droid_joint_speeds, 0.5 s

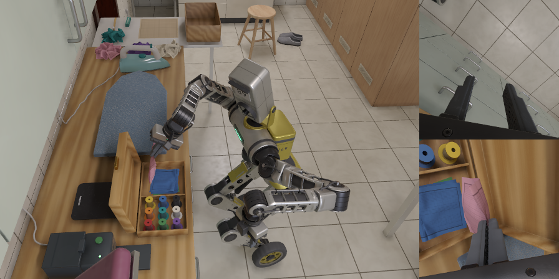R joints 135 -16 -101 47 -74 93 -20, 492 102 177, 52 -11 -85, 83 -14 53, 2. L joints 41 122 -23 110 120 -101 21, 248 468 64, 0 0 -100, -26 97 0, 40. Torso joints 210. Base. Camera 572 1003 1128, -22 -68 -70, -96 29 3

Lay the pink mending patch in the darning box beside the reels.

[-0.05, 0.02, -0.01, 0.04, 0.00, -0.03, 0.03, 1.00, 0.00, 0.00, 0.00, 0.00, 0.00, 0.00, 0.00, 0.64, 0.000, 0.000, 0.000, 0.000]
